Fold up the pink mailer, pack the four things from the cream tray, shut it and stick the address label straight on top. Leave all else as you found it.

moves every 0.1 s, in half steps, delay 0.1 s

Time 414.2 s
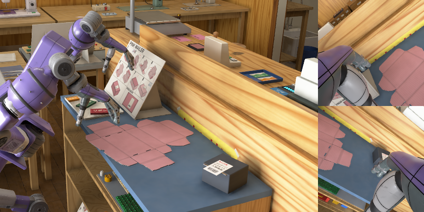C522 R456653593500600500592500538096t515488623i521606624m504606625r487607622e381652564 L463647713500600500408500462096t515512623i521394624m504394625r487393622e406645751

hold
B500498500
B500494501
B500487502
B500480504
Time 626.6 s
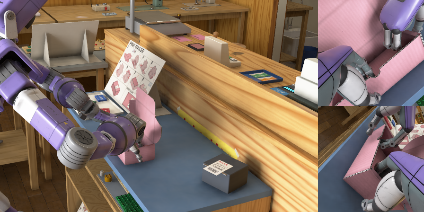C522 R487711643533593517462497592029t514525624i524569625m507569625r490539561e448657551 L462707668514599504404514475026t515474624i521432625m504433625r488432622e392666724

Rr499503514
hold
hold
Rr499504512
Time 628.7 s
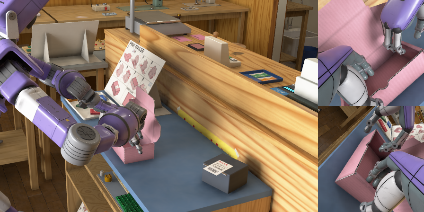C522 R487697642529595514465497594040t515520624i524574625m507575625r490543576e450651549 L462694671513599503402513483050t515485624i521421625m504420625r488420622e392659730

R516448427500514513500r500498493 L484478541499534504500e455460558
R527476407501512511500r500499494 L484486543499536504500
R532496393503512512500r500499496 L484492543499538504500
R532496393503512512500 L484490541499538504500
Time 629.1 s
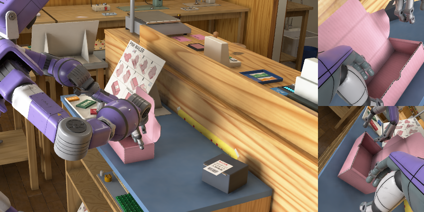C522 R491689625522597513475493596040t515520624i524574625m507575625r490541567e445642538 L459691679511599500401511508050t515485624i521421625m504420625r488420622e383651741

R532498391501512511500 L484492543501538506500
R533496392500512510500 L486494545501536506500
R533498392500512510500 L488496541501536506500
R532498393501512511500 L489496540501536506500
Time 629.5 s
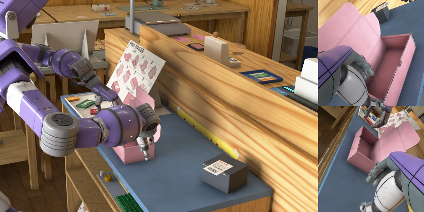C522 R497688602516598513484490598040t515520624i524574625m507575625r490540566e439635530 L456689688507600498406507534050t515485624i521421625m504420625r488420622e374643748

R532498393501512511500e489470484 L492496539502536504500
R532498393501512511500 L492498539502536504500
R532496393500512510500 L493500538502536504500e487474510
R529498394500512510500 L493500538502536504500
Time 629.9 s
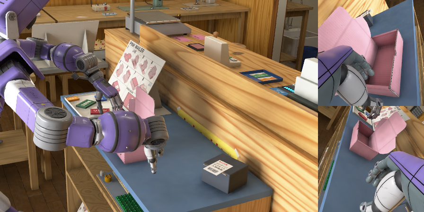C522 R503688580509599513493487599040t515520624i524574625m507575625r490540566e436630527 L454688696504600498418504557050t515485624i521421625m504420625r488420622e370638751

R532496393500512510500 L495500536502536504500
R531498395501510511500 L495500536502536504500
R533496392501510511500 L496500538502538504500
R530498399500512510500 L496500535503536502500
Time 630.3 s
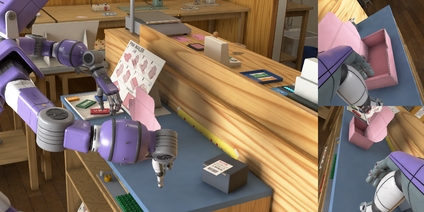C522 R509686558504599515502485599040t515520624i524574625m507575625r490540566e439633530 L453688704501600499435501576050t515485624i521421625m504420625r488420622e370636751

R519500436 L497500520502524501500
R507502478498502503500 L499500507
hold
hold
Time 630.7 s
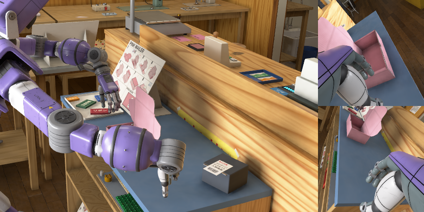C522 R512687550501599515505485599040t515520624i524574625m507575625r490540566e444635534 L452688706501600500443501582050t515485624i521421625m504420625r488420622e371636751

hold
hold
L498500499
L496500499
L496500499
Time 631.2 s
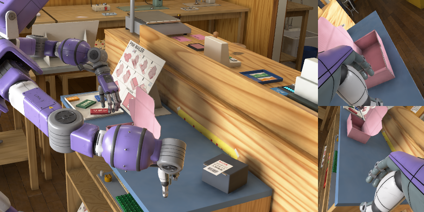C522 R512687550501599514505486599040t515520624i524574625m507575625r490540566e444635534 L452688706500600500443500582050t515485624i521421625m504420625r488420622e371636751

hold
hold
hold
E513497
E538491
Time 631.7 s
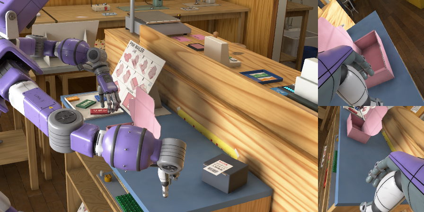C522 R512687550501599514505486599040t515520624i524574625m507575625r490540566e444635534 L452688706500600500443500582050t515485624i521421625m504420625r488420622e371636751

E573483
E606476
E632470
E644468
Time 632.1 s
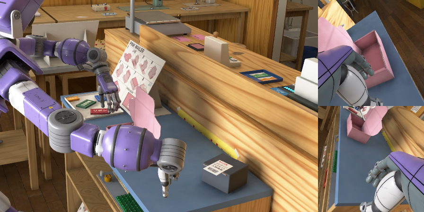C522 R512687550501599514505486599040t515520624i524574625m507575625r490540566e444635534 L452688706500600500443500582050t515485624i521421625m504420625r488420622e371636751

E642468
E624472
E594479
E556488
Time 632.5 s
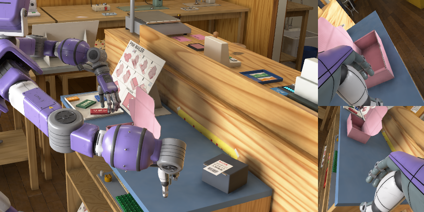C522 R512687550501599514505486599040t515520624i524574625m507575625r490540566e444635534 L452688706500600500443500582050t515485624i521421625m504420625r488420622e371636751

hold
hold
hold
hold
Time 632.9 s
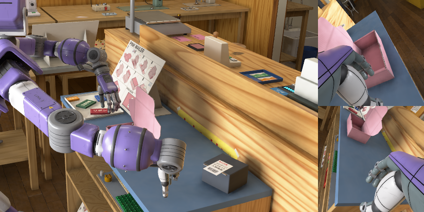C522 R512687550501599514505486599040t515520624i524574625m507575625r490540566e444635534 L452688706500600500443500582050t515485624i521421625m504420625r488420622e371636751

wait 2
E498500
E482503
E455509
E420516
E387522
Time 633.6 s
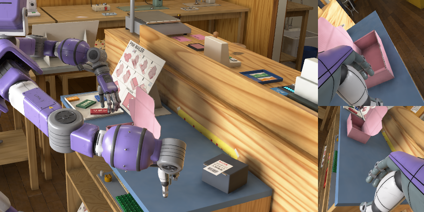C522 R512687550501599514505486599040t515520624i524574625m507575625r490540566e444635534 L452688706500600500443500582050t515485624i521421625m504420625r488420622e371636751

E363527
E350529
E351529
E362527
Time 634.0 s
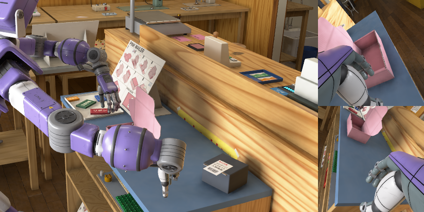C522 R512687550501599514505486599040t515520624i524574625m507575625r490540566e444635534 L452688706500600500443500582050t515485624i521421625m504420625r488420622e371636751

E387522
E420516
hold
hold
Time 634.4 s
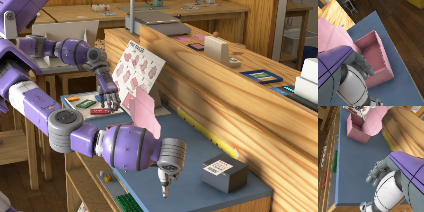C522 R512687550501599514505486599040t515520624i524574625m507575625r490540566e444635534 L452688706500600500443500582050t515485624i521421625m504420625r488420622e371636751

hold
hold
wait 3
B500501500
B501505500
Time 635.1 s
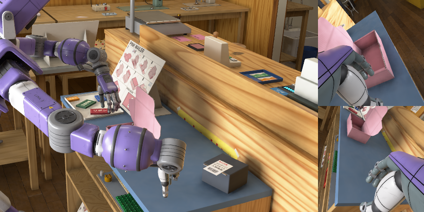C522 R512687550501599514505486599040t515520624i524574625m507575625r490540566e444635534 L452688706500600500443500582050t515485624i521421625m504420625r488420622e371636751

B503510500
B505516500
B506522500
B507527500
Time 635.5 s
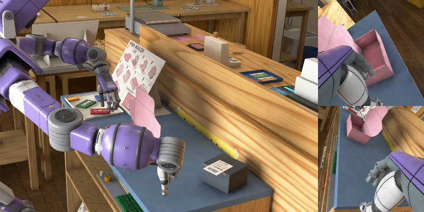C522 R511687555501599514505486599040t515520624i524574625m507575625r490540566e442635540 L451688711500600500443500582050t515485624i521421625m504420625r488420622e370636757

B508530500
B510534500
B510536500
B511538500
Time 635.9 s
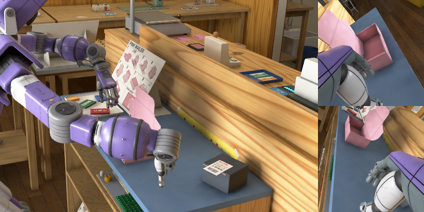C522 R509687568501599514505486599040t515520624i524574625m507575625r490540566e440635554 L449688724500600500443500582050t515485624i521421625m504420625r488420622e367636771

B510538500
B510537500
B510535499
B510534499
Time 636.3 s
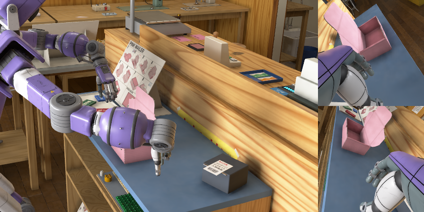C522 R506687584501599514505486599040t515520624i524574625m507575625r490540566e437635570 L446688740500600500443500582050t515485624i521421625m504420625r488420622e365636787

B509531500
B508528500
B506522500
B504517500
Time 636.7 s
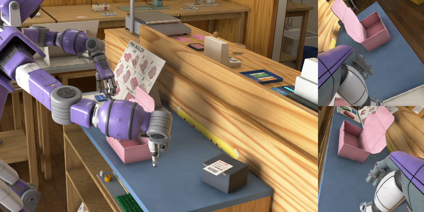C522 R503686597501599514506486599040t515520624i524574625m507575625r490540566e435635582 L444688753500600500443500582050t515485624i521421625m504420625r488420622e363636799

B503511500
B502506500
hold
hold
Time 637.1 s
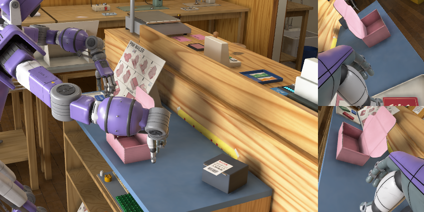C522 R503686601501599514506486599040t515520624i524574625m507575625r490540566e435635585 L443688757500600500443500582050t515485624i521421625m504420625r488420622e362636802

hold
hold
hold
Lt500501500
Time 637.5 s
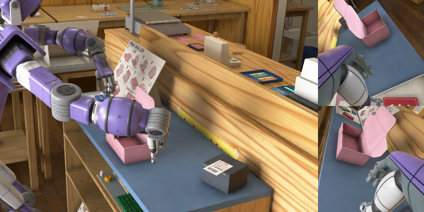C522 R503687601501599514506486599040t515520624i524574625m507575625r490540566e435635585 L443688757500600500443500582050t515485624i521421625m504420625r488420622e362636802

Lt500505501i500495501m500498501r500502499
Lt500513502i501486502m501490502r500518492
Lt500521500i502478500m502481501r501533475
Lt500521498i502480498m502478500r502534457
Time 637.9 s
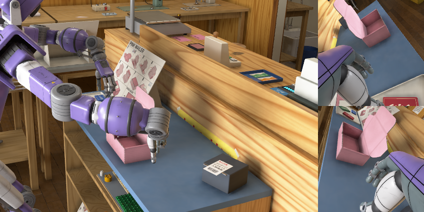C522 R503687601501599514506486599040t515520624i524574625m507575625r490540566e435635585 L443688757500600500443500582075t515498626i522406627m505410627r486440612e362636802

Lm502483498r504521458
Lm501491499r502507474
hold
Lr500500494
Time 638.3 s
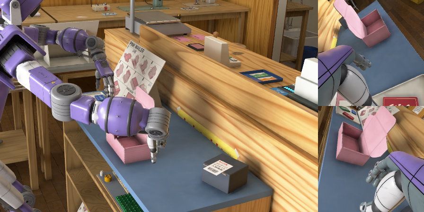C522 R503687601501599514506486599040t515520624i524574625m507575625r490540566e435635585 L443688757500600500443500582096t515512623i523397625m506393625r491460570e362636802

L493504508500496500500t500497501i501503500m500504500
L472516530500484500500t500492501i501509500m500510500
L450530552500472500500t500489501i500510500m500512500
L439534562500466500500t500488500i500507499m500512500
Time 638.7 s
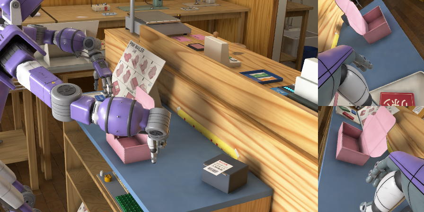C522 R503687601501599514506486599040t515520624i524574625m507575625r490540566e435635585 L438691762500600500435500576085t515504625i524406626m506402625r490460566e354636804

L438536564500464500500t500494501i500498500m500503500
L441534563500464500500t499500500i500499500m500501500
L441536563500466500500t500497500i500501500m500501500
L441536563500466500500t501480499i499510500m500510499r500499498
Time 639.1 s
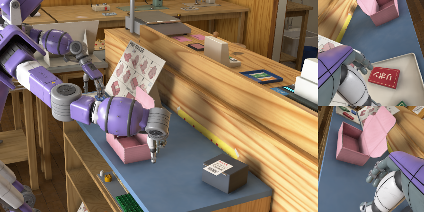C522 R503687601501599514506486599040t515520624i524574625m507575625r490540566e435635585 L426698776501600500418500557077t515498625i524407626m506407625r490460566e336634805

L449530554499470502500t502464496i499517500m500517498r500500497
L469518531499482502500t500504499i500500499m500500501r500500501
L489506512t499516500i501495499m500494501r500500502
Lm500491501
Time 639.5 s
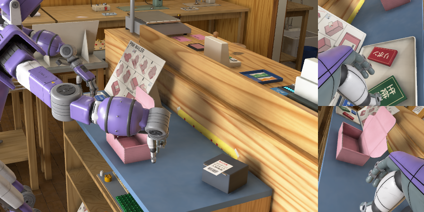C522 R503687601501599514506486599040t515520624i524574625m507575625r490540566e435635585 L418703783500600499411500545061t515488625i523413625m506413626r490460566e328632805

hold
Li500499500
L500502500t500499500i500501500m500501500
L502524501t500499500
L502556504502498501500
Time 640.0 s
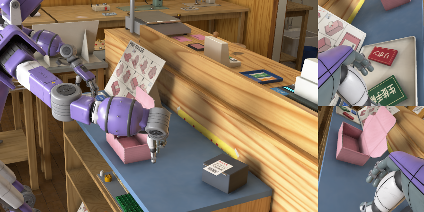C522 R503687601501599514506486599040t515520624i524574625m507575625r490540566e435635585 L419703783500600500411500545070t515496624i524411625m506410626r490460566e329632805

L501564505e516516500
L501550503
L499526502
L498512499
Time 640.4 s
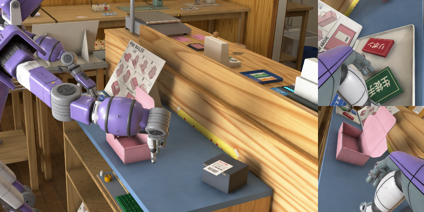C522 R503687601501599514506486599040t515520624i524574625m507575625r490540566e435635585 L419713784500600500410500544069t515495624i524411625m506411626r490460566e332635805

L497506501500500500500
hold
hold
Lt500499500i500502500m500501500
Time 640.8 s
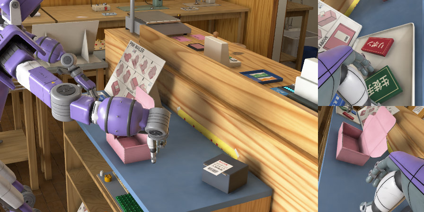C522 R503687601501599514506486599040t515520624i524574625m507575625r490540566e435635585 L419714784501600500410501544069t515495624i524412625m506411625r490460566e331635804

Lt500495500i500506500m500505500
Li500506500
L498506499i500506500
Lt500494500i500506500m500505500
hold
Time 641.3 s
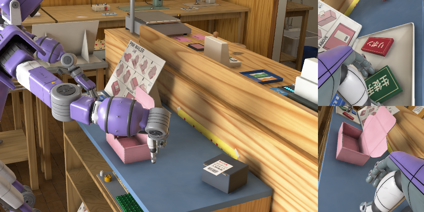C522 R503687601501599514506486599040t515520624i524574625m507575625r490540566e435635585 L419714784500600500410500544062t515494624i524420625m506415625r490460566e332635804

Lt500494500i500505500m500505500
Li500505500m500505500
Lt500499500i500500501
Li500499500m500504500
Li500499500m500504500
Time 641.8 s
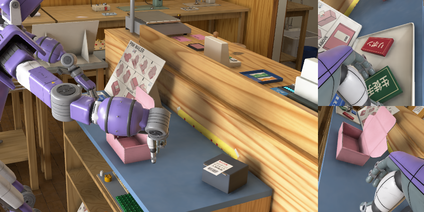C522 R503687601501599514506486599040t515520624i524574625m507575625r490540566e435635585 L419714784501600500410500544056t515492624i524422625m506421625r490460566e332635804

Lm500504501
Lt501488500i500505500m500503500r500500499
Lt502471496i499513498m500510497r500500497
Lt504457490i498520496m499517495
Lt504457489i498521495m499519494r500500497
